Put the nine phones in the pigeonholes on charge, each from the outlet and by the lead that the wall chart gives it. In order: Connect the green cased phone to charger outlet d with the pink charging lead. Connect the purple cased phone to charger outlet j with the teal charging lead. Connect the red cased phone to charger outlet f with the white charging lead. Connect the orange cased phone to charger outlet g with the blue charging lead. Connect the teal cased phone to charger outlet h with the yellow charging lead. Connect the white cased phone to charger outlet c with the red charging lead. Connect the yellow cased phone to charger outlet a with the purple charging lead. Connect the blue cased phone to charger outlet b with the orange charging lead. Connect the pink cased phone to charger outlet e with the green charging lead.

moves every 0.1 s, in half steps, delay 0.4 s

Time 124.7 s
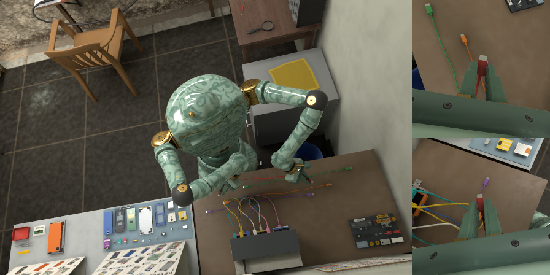C566 R455850316456577453427500568011e424779305 L557861327557576470453501412014e560778392

R591478463499460497500 L538464443498534499500e519522523
R596490461498460499500 L536464443500534500500e516522516
R596498461498462499500 L536466443500534500500e514526509
R598500459499462497500 L536466445498534499500
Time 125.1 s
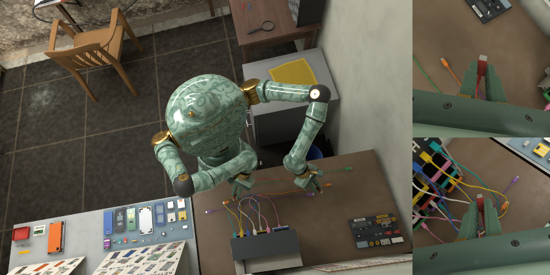C566 R473840309471577443411500545011e428772311 L565854314547576456432501427014e564781398

R598502461501462498500 L531470451498530499500
R596504461501462498500 L524476462500522500500
R593512462499462497500 L515482474500516500500
R575544471499470497500 L506490487
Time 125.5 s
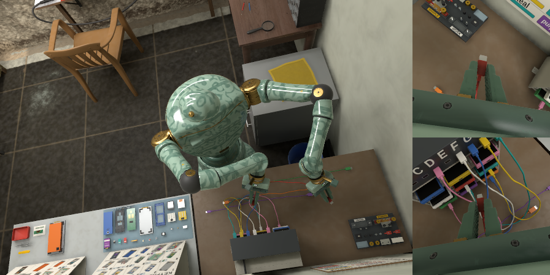C566 R495838300488576437402500518011e435775314 L574846301535577446415500447014e567785400

R553578480499478497500
R527598490501488498500
R508604496
R499594497e510564491
